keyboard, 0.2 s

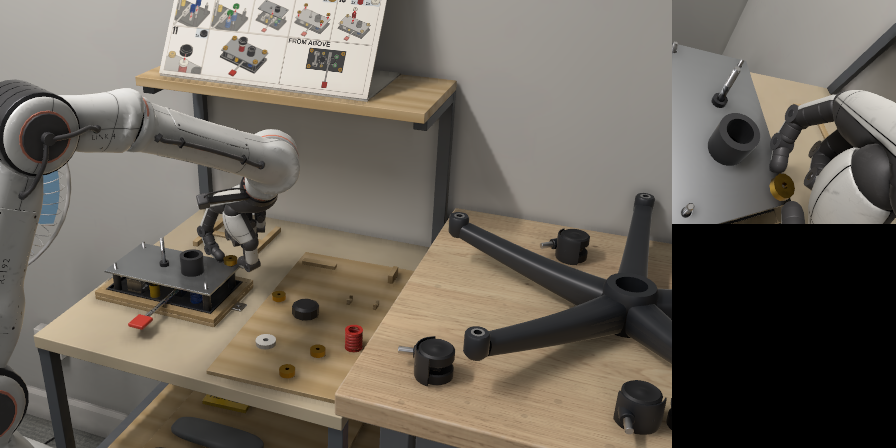R -187 727 1323, -2 100 4, -47 -5 88, 9, tips 9 44 154, 40 85 157, 9 63 98, -14 58 88, -31 57 79. Base. Camera 785, 0 44 90, 100 -1 0

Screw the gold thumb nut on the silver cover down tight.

> x9 thumb 4 5 -1 index -3 -4 -1
